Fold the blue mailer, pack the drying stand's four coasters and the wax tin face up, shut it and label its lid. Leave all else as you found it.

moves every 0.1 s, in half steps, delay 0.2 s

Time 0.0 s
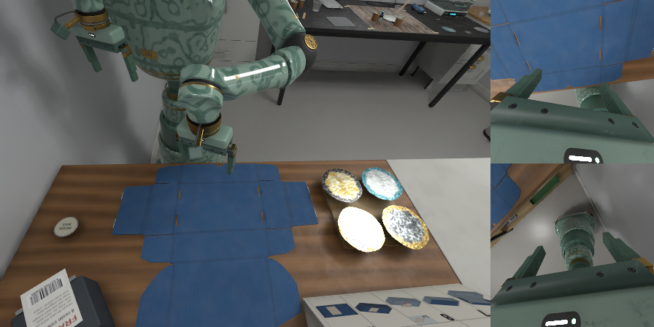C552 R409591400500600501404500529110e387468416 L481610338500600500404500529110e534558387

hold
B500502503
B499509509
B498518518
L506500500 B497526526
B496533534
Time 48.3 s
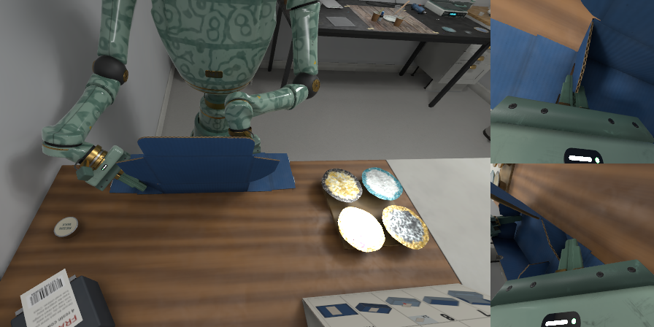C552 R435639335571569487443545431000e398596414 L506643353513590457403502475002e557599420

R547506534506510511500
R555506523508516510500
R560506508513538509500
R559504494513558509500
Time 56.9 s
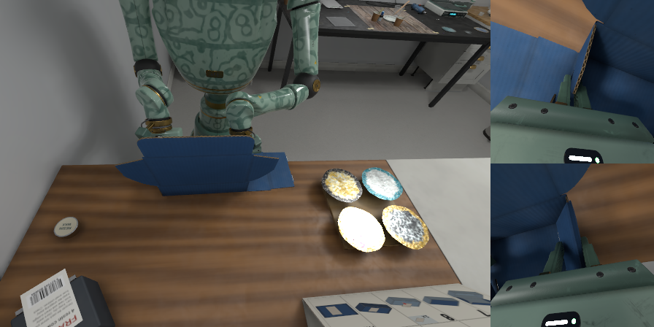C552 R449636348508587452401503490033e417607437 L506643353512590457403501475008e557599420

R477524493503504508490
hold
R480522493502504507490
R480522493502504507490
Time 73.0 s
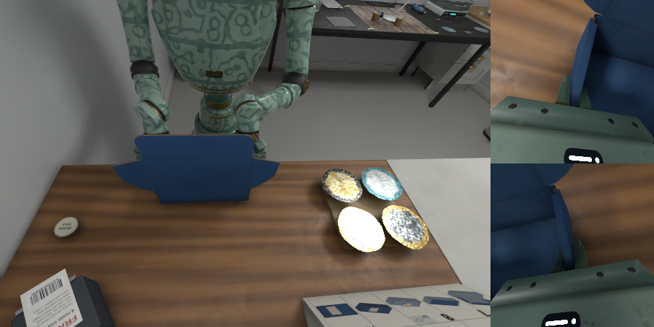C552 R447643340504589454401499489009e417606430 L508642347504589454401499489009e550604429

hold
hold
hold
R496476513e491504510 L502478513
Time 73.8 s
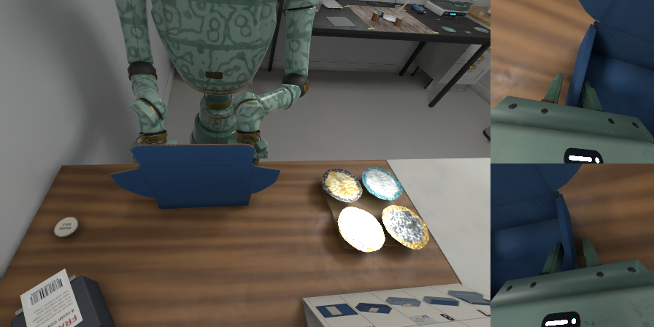C552 R446639338505588453401499487035e416605429 L509639346506588454401500486035e549604428

R441404455481506485500 L554376457477490528500e530488484
R408460455485500489500 L583396480478490531500
R387514461488496495500 L608418500481490534500
R383550462494492500500 L625454516485490532500
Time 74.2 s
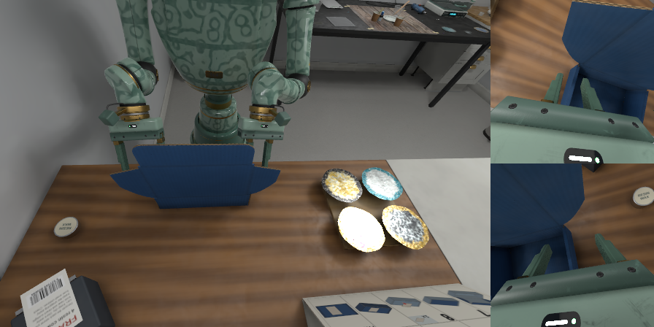C552 R440614333511582443401507491084e416604425 L515611339496581441403482482037e551602425

R383564462499488504500 L635480527490490532500
R385566461503482508500 L639502537493492529500
R387558458506480511500 L637516542497492527500e566482603
R387538449511476515500 L637530545500490527500e546482595
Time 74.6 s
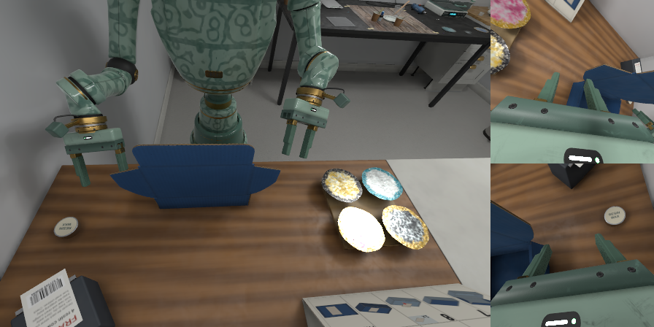C552 R416622325515579441401508485084e399601425 L539600341482571432412458478048e569600436

R397518447515474516500 L634538543503490527500e533482580
R434504465511482512500 L634544540504490525500e527480562
R475500486 L634548540507488525500e522480544
L632552541510488525500e524480524
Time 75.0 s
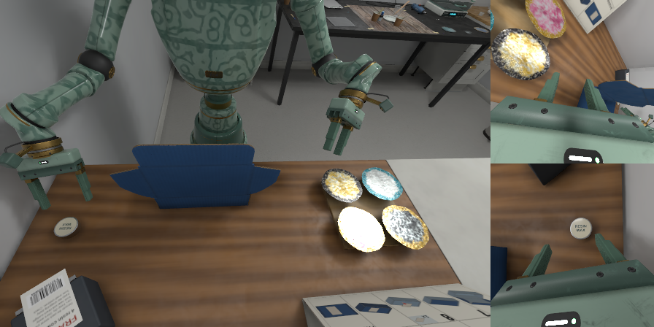C552 R394631315517585450405501469084e387592414 L567605350473567431424441474048e580596455

L629554536513486525500e527478506
L629558527515484525500e533476484
L627558520520482526500e539470463
L624554506524480527500e546462437
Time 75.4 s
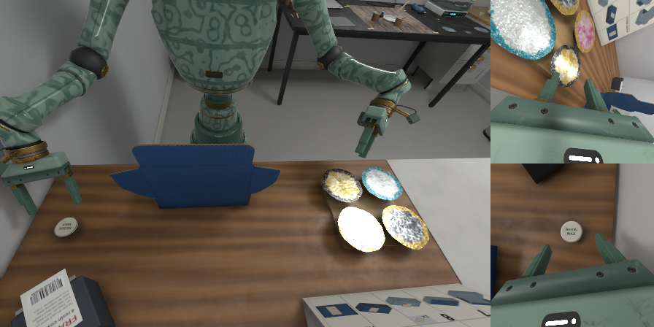C552 R391631313516586452406499466084e386590411 L595616358466565432438430464048e586591461

R499500501 L614548495527478527500e547454415
L573530493519484517500
L528512499
L501502501
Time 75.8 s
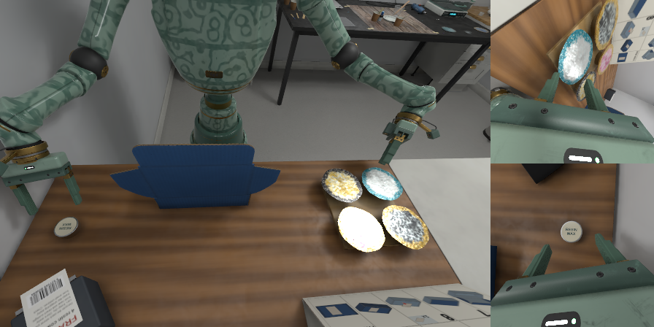C552 R391631313516586452406499466084e386590411 L618626361462567437456426448048e595584449

hold
hold
hold
hold
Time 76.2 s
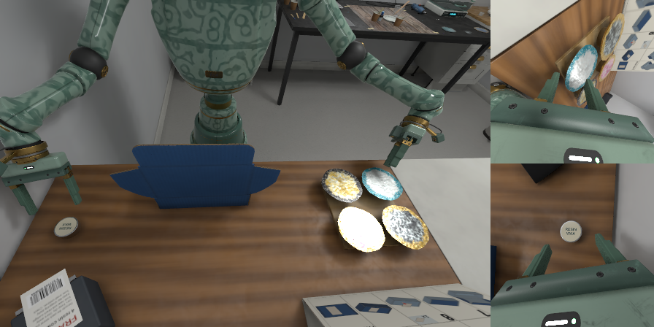C552 R390631313516586452406499466084e386590411 L624629360461569439463427442048e596582446

hold
hold
L489520477
L476538455
L474540455
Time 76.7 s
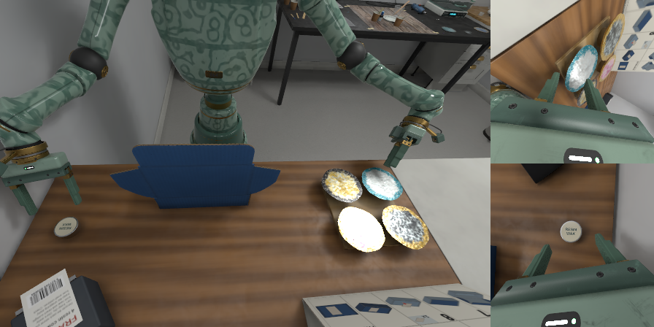C552 R390631313516586452406499466084e386590411 L624629360461569439463428442048e596582446

L481530470
R499498501 L489518485
L494508492
L497504497
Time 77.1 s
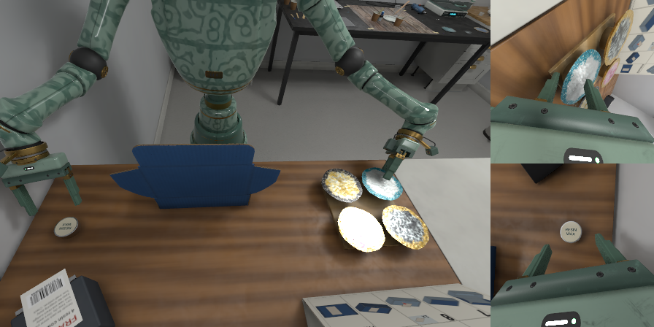C552 R390631313516586452406499466084e386590411 L620636352461569439463428442048e593584437

hold
hold
L497504497499500501474
hold
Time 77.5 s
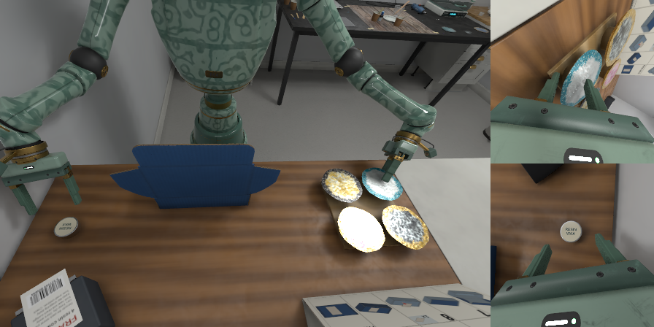C552 R390631313516586452406499466084e386590411 L619637351462569439462428442048e592584436

hold
hold
L499506504506500497490
L499486507507500498490
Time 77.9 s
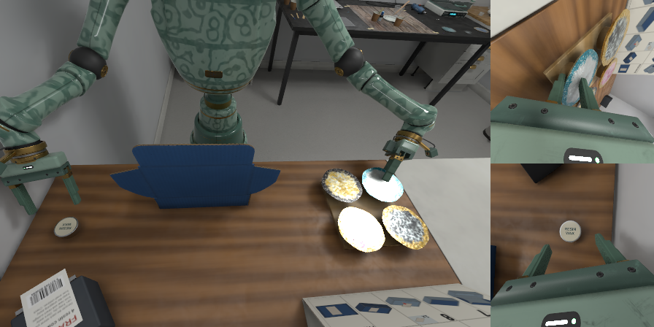C552 R390631313516586452406499466084e386590411 L619635350461567437464426444027e592584436

L497472503508500497490
L496458496506502497490
L492448490506502497491
L492438488504500498493
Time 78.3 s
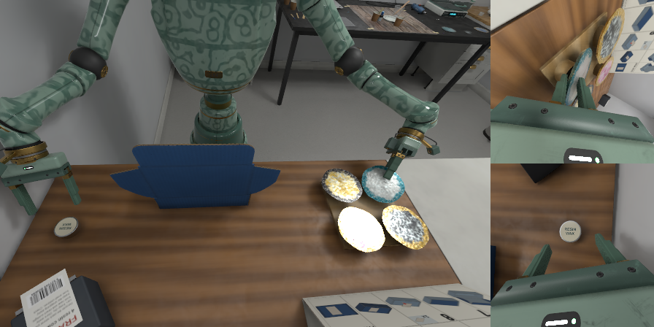C552 R390631313516586452406499466084e385590411 L619631350461567437464426443018e593584439

L492446490503500497495
L496470496
L499490499
L500498500
